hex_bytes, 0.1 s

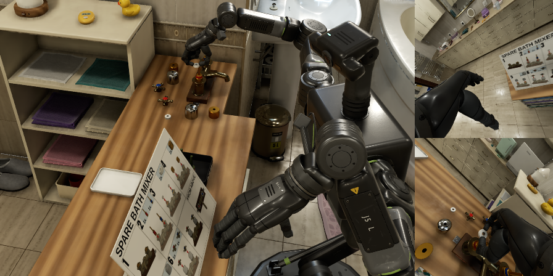R -22 884 1483, 0 100 0, -100 0 2, 8, tips 18 30 107, 18 62 109, 6 45 63, -10 42 56, -22 41 51. L 92 623 499, 0 100 0, 99 0 16, 96, tips 15 12 123, 21 -106 124, 4 -106 125, -13 -107 122, -28 -104 102. Base. Camera 1838, 1 64 77, 100 -2 0

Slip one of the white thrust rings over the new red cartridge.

7B07E5806800800800FFF8008008008008008008008008008008008008008008008038067FD800800800000800800800800800800800800800800800800800800800800800800
